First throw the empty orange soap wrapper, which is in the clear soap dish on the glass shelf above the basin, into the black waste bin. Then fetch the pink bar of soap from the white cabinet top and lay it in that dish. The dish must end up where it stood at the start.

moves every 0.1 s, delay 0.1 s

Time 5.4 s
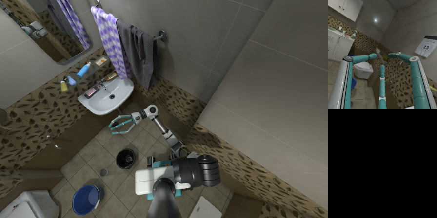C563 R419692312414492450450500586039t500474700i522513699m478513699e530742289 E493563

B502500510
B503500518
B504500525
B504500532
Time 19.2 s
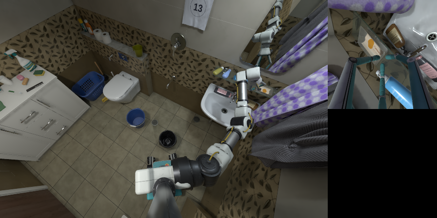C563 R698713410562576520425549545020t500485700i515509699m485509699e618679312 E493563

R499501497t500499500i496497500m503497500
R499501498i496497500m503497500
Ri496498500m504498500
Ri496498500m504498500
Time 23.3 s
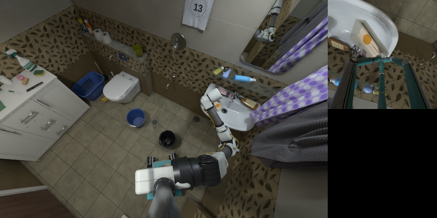C563 R607732394532584544426493567000t500491697i501503699m495501699e612717288 E493563

R441535494500505506500
R442536495500506507500
R442538495499506506500
R443539496499506506500
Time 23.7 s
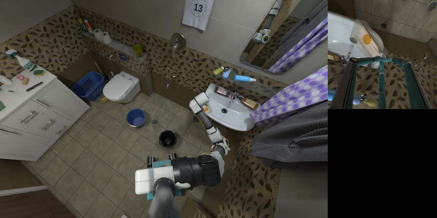C563 R585747392528586542432487572000t500491697i501503699m495501699e598728290 E493563

R444540496499506506500
R445542495499507506500
R446543495498507505500
R448545495498507505500
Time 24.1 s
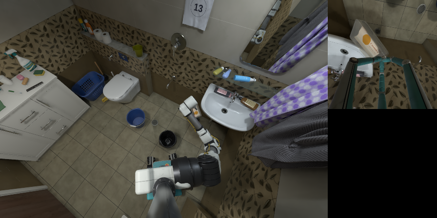C563 R568759391526588540438484577000t500491697i501503699m495501699e588734290 E493563

R449546495497507505500
R450547494497507505500
R451548493497507504500
R453549492497507504500
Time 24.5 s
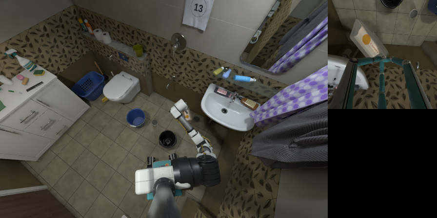C563 R549778389523591534447483583000t500491697i501503699m495501699e572740289 E493563

R455550491497507504500
R456552490497508504500
R457553490496508504500
R458554489496508504500
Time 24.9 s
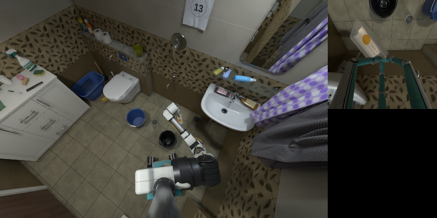C563 R536793387522593529454484587000t500491697i501503699m495501699e563743288 E493563

R460554489496507504500
R461554488496507504500
R462555487496507504500
R463555486496507504500
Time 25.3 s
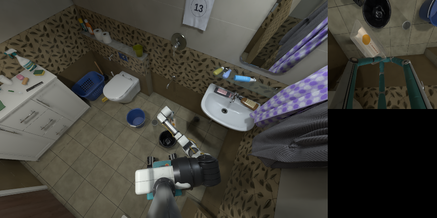C563 R521815382520596521464487592000t500491697i501503699m495501699e548744288 E493563

R466555485496507503500
R469551486496507503500
R473546487496506503500
R478538489497505502500
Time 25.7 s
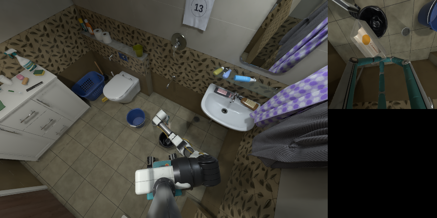C563 R511832378519597515472491595000t500491697i501503699m495501699e540743289 E493563

R483529491498503502500
R490517493
R495507496
hold
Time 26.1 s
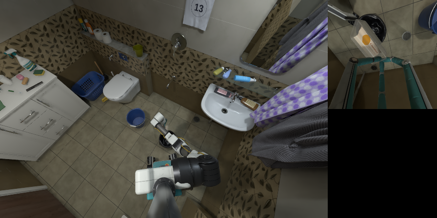C563 R504844375517598511476493597000t500491697i501503699m495501699e532741292 E493563

R499499499
hold
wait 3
R500499501
R501499501
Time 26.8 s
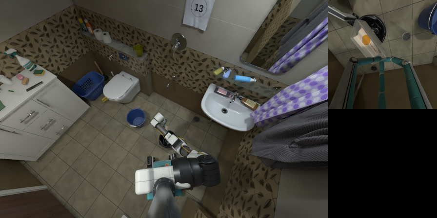C563 R504844375517598511476493597000t500491697i501503699m495501699e532741292 E493563

hold
hold
R500499499500501500500
hold
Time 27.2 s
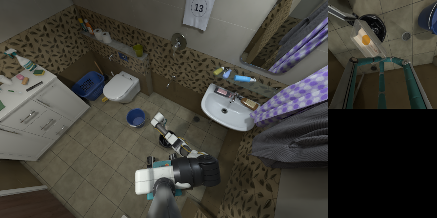C563 R504844375517598511476493597000t500491697i501503699m495501699e532741292 E493563

hold
R501499498502500503500
R503500496505500507500
R506501494509500511500
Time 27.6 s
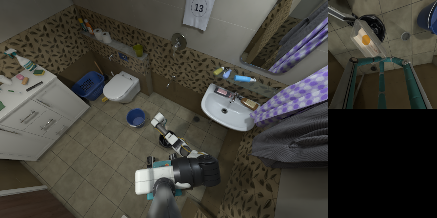C563 R505844375514598513477490597000t500491697i501503699m495501699e535742289 E493563

R507501493511500514500
R509502492513500517500
R510503492514500518500
R510504491514500518500
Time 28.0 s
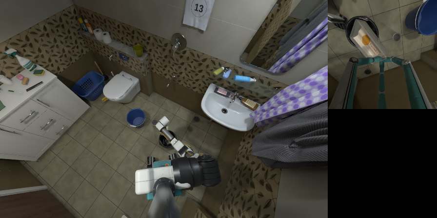C563 R506845373496596527481473594000t500491697i501503699m495501699e547748276 E493563

R510504491515500519500e540508462
R510505491515500519500e538505464
R511507491515500519500
R510508491514499519500
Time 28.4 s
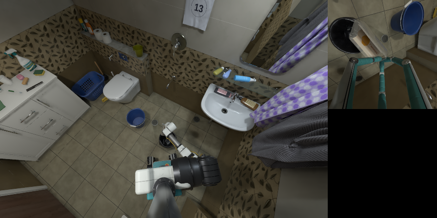C563 R508847372476587543489454588000t500491697i502503699m495501699e559750263 E493563

R510508491514499519500
R511507491515500519500
R511505491515500519500
R510504491515500519500
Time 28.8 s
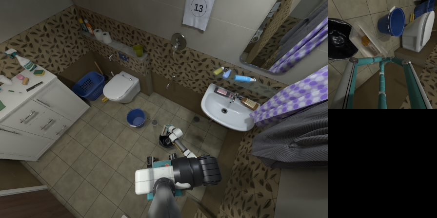C563 R510849370460574554499440580000t500491697i502503699m495501699e566750258 E493563

R510504491514500518500
R510504492514501518500
R510504492514501518500
R511504493513500517500
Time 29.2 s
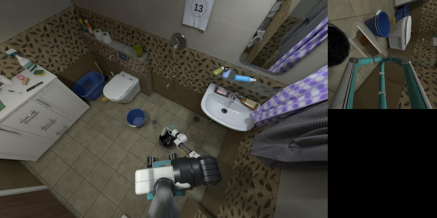C563 R511849369447554565513429569000t500491697i502503699m495501699e576748259 E493563

R510504494512500515500
R508503495510500512500
R504501496508499510500
hold
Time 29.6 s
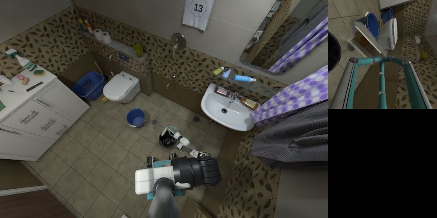C563 R514850367440535572526424559000t500491697i502503699m495501699e575746269 E493563

hold
R500498500501500501500
R499498499
hold
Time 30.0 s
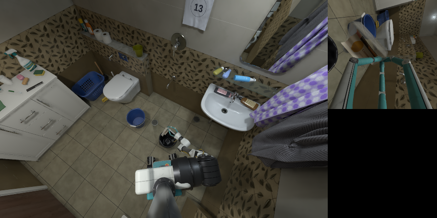C563 R515850367438530572528423557000t500491697i502503699m496501699e570747272 E493563

hold
hold
hold
hold
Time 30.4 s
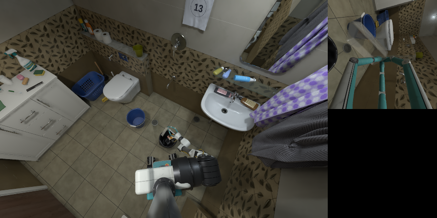C563 R515850367438530572528423557000t500491697i502503699m496501699e570747272 E493563

hold
hold
hold
hold
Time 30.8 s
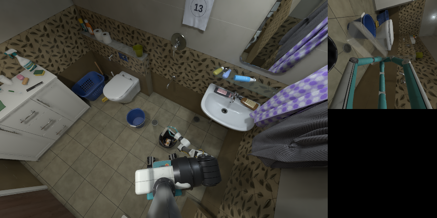C563 R515850367438530572528423557000t500491697i502503699m496501699e570747272 E493563

hold
R503490508500500499500
R507480518499500498500
R513468528499500496500
R516461533499499494500
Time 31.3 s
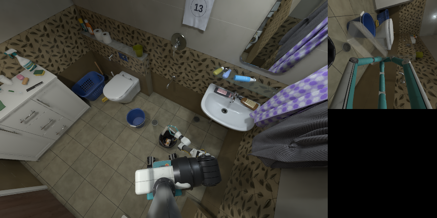C563 R516847371438532572527423557000t500491697i502503699m496501699e574746272 E493563

R519453536499499493500
R521449537499499492500
R524446536498498492500
R525445534498498491500
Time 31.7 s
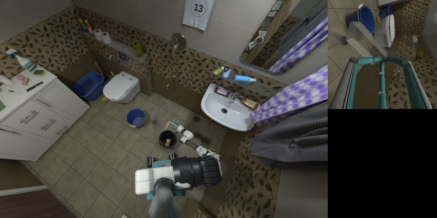C563 R523832383441538571520422559000t500491697i502503699m496501699e589741270 E493563

R526443532498498490500
R526443529498498490500
R528441527498497489500
R529441525497497489500
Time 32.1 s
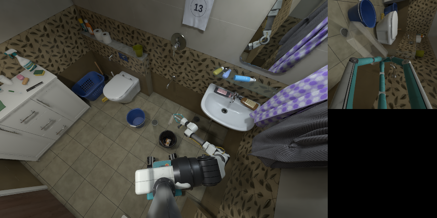C563 R532814393444547568510422562000t500491697i502503699m496501699e602733271 E493563

R530441522497496489500
R530441520496496489500
R532441519496496488500
R532441517496496487500
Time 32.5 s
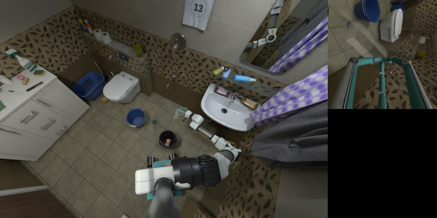C563 R544793402449558563495424565000t500491697i502503699m496501699e619714280 E493563

R533441514496495487500
R534441512495495487500
R535441510495494486500
R535442509495494486500
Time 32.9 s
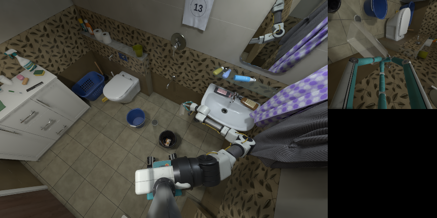C563 R557774407456568558480430568000t500491697i502503699m496501699e629693288 E493563

R535442507495494486500
R535442506495494486500
R537442505495493485500
R538443504494493485500
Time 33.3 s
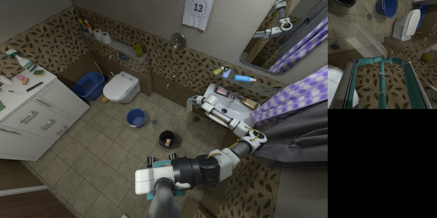C563 R568758409463577552466437570000t500491697i502503699m496501699e633682290 E493563

R539444503494493485500
R539445502494493484500
R540446501495493484500
R541447499495492484500
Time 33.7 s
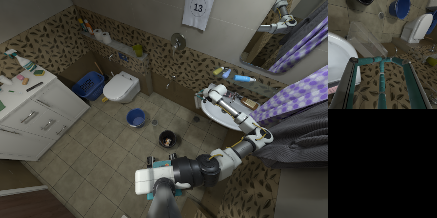C563 R584738409475587543448450569000t500491697i502503699m495501699e634671291 E493563

R543448498495492484500
R544449497494492484500
R545451496494492483500
R546452496495492483500
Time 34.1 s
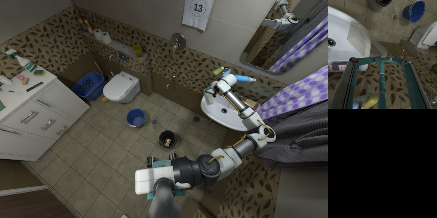C563 R598723409486592537435463567000t500491697i502503699m495501699e634667293 E493563

R548454494495491483500
R549456494495491483500
R550459493495491483500
R551461492496491483500
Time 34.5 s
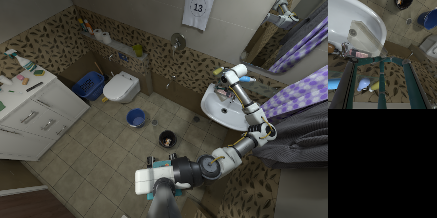C563 R616709407500595531423481561000t500491697i502503699m495501699e633663296 E493563

R553464492496490482500
R555467491496490482500
R557471492497489482500
R558475493497489483500
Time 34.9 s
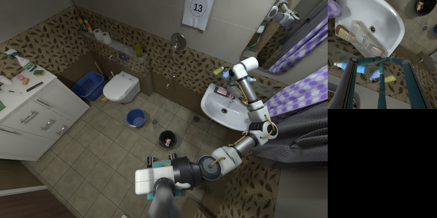C563 R636697404516595527414500551000t500491697i502503699m495501699e632660298 E493563

R561480494498489483500e503494495
R562486496499489483500e504495494
R562494499500489484500e505496490
R561501502502489485500
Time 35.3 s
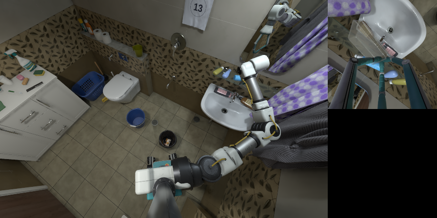C563 R661691403531591528409520538000t500491697i502503699m495501699e634657295 E493563

R555508504502490487500
R548513506503492490500
R537515507503494493500
R527513507503495495500
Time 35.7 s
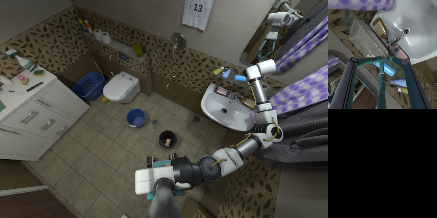C563 R678695405539586534409530529000t500491697i502503699m495501699e635658293 E493563

R515508504502497496500
R506503501
hold
hold
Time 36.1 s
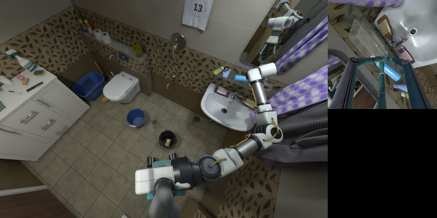C563 R683698407540584536409532527000t500491697i501503699m495501699e635659292 E493563

hold
hold
hold
R497497498
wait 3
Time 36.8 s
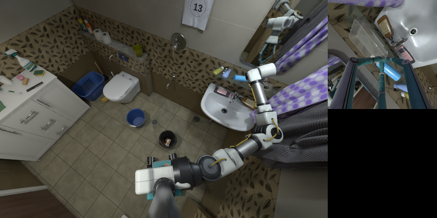C563 R682697407541584536409532527000t500491697i501503699m495501699e635659292 E493563

R508503500501499499500
R518509501502499499500
R528515502503498499500
R531518503503498499500
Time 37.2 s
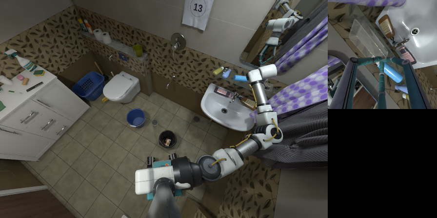C563 R688700408541583538409532527000t500491697i501503699m495501699e635659292 E493563

R528519503503498499500
R522520502
R516519501
R510519499
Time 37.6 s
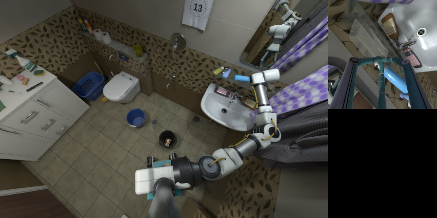C563 R696707409540582541409532526000t500491697i501503699m495501699e634661293 E493563

R504517499
R501513498
R499507499
hold
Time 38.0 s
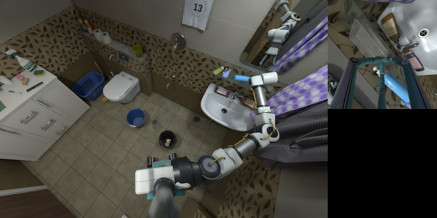C563 R698713409541582541409532526000t500491697i501503699m495501699e634662293 E493563

R498499498
hold
hold
R498498498500499500500
hold
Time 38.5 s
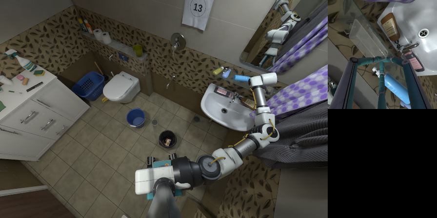C563 R698713409541582541409532526000t500491697i501503699m495501699e634663293 E493563

Rt500514495i482488491m519490491
Rt500499500i500500501m500500501
Ri501500500m499500500
Rt500499500i501500500m499500500
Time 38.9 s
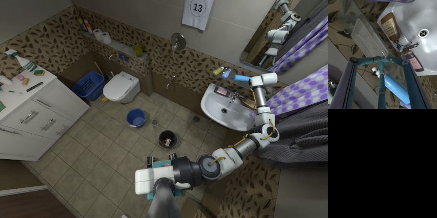C563 R698713409540582541409532525002t500489698i502505700m494502700e634663293 E493563

Rt500499500i502500499m499501499
Rt500498499i502500499m499501499
Rt500490500i513505499m491507499
Rt500481501i521509500m486510500
Rt500480502i521510501m483511501
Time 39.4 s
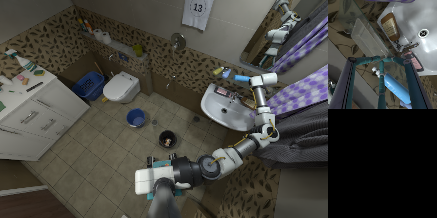C563 R698713409540582541409532525010t500485698i507506698m490504699e634663293 E493563

Rt500482501i517509501m484510500
Rt500484501i514508501m485509500
Rt500484500i516509500m485509499
Rt500486500i520511500m487508500
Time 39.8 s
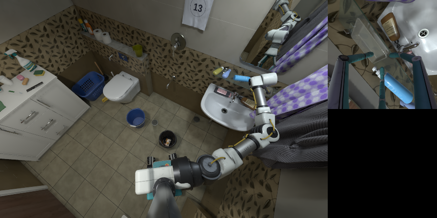C563 R698713409540582541409532525059t500460700i528516699m469517700e634663293 E493563

Rt500493500i517510500
Rt500499500i505502500
Rt500503500i498499500
hold
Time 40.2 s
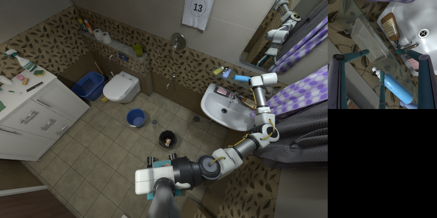C563 R698713409540582541409532525092t500447700i547527699m457525700e634663293 E493563

hold
R497493497
R493485494
R488476492
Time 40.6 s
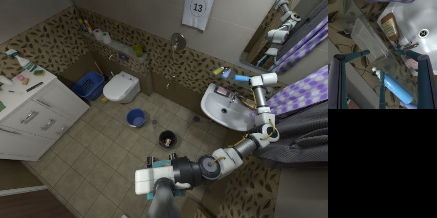C563 R698713409540582541409532525088t500450700i544526699m457525700e634662292 E493563

R483472490
R477469491499499499500
R468468494498496497500
R458467497495492495500
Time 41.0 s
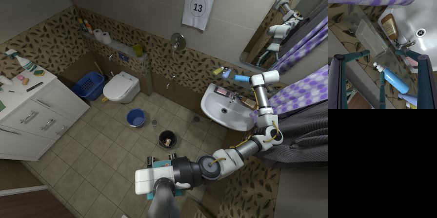C563 R693705407540582541409533525088t500450700i544526699m457525700e636661289 E493563

R447470500493488492500
R440476502492485491500
R435484503491484489500e498497506
R433491502490483489500
